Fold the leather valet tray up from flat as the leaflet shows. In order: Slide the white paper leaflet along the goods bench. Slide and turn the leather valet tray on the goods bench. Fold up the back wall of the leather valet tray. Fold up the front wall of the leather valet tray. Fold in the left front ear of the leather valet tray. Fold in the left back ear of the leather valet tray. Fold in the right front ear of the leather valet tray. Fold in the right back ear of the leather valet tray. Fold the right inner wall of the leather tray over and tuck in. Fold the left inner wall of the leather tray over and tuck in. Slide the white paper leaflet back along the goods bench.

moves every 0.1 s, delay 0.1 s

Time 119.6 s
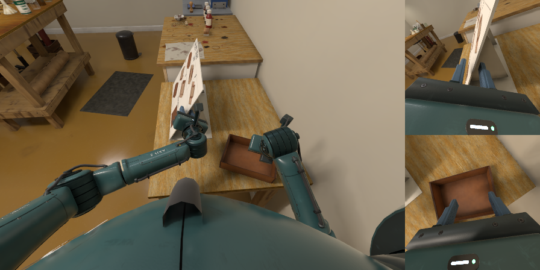C550 R555627333517587547594500465070e570614246 L486612376479522595587550507030e433593284 E495550

L499501503
hold
L500500500500500500470
hold
L500500500
hold
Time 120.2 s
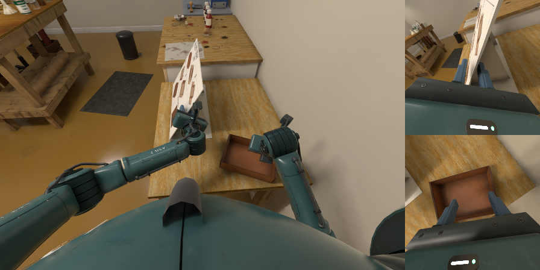C550 R555627333517587547594500465070e570614246 L485613378480522595587550507020e434592284 E495550

hold
hold
hold
L500500500500500501500
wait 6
L501499489
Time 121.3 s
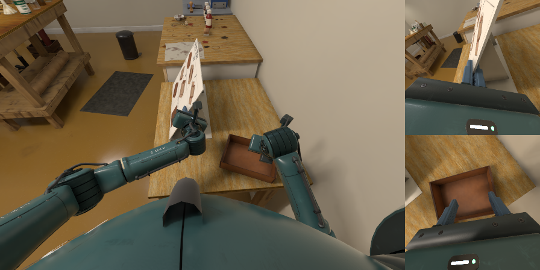C550 R555627333517587547594500465070e570614246 L485613378480523595587549507003e434592284 E495550

L502499477
L503499469e490507491
L503499466e489507490
L503499465e490508487
L503499465e492508487
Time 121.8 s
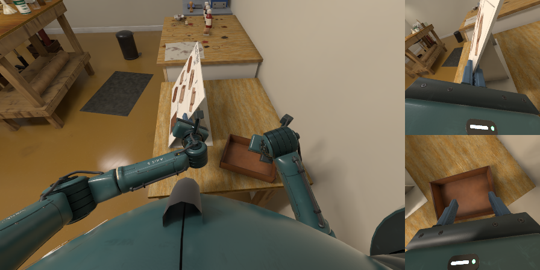C550 R555627333517587547594500465070e570614246 L486612365479523595587550507003e430595280 E495550

L502499468
L502500475
L502500486
hold
hold
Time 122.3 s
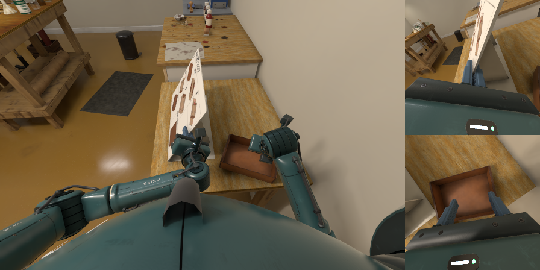C550 R555627333517587547594500465070e570614246 L487613350479522595587549507003e427599274 E495550

hold
L500499500500501500533
hold
L499500500500500501500
hold
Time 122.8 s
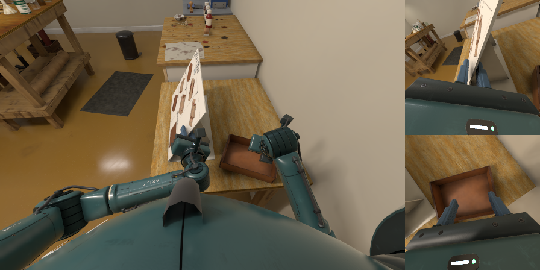C550 R555627333517587547594500465070e570614246 L487612350480522595587549506022e427599274 E495550

hold
hold
L502499494
L504496483
L506494475
